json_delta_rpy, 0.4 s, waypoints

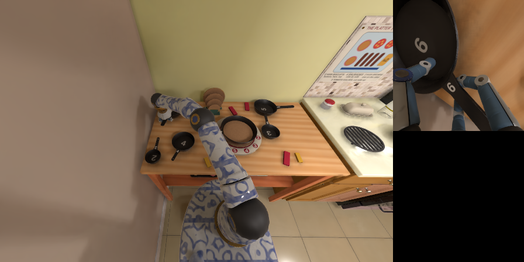R 661 355 22, 32 -1 -95, -95 3 -32, 44, tips 0 -57 146, -9 -6 126, -19 11 147. Base. Head 0 52. Camera 16 152 707, 62 0 -78, 0 -100 0

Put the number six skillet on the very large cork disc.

{"arm": {"position": {"x": -0.3, "y": -0.2, "z": 2.5}, "rotation": {"roll": 0.1, "pitch": 0.0, "yaw": 0.0}, "grip": 0.15, "thumb": {"thumb_x": 0.0, "thumb_y": 24.9, "thumb_z": 4.7}, "index": {"index_x": -7.2, "index_y": -3.8, "index_z": -7.2}, "middle": {"middle_x": 22.7, "middle_y": -13.0, "middle_z": -13.2}}, "base": {"forward": 0.1, "left": -0.1, "turn_left": 0.0}}
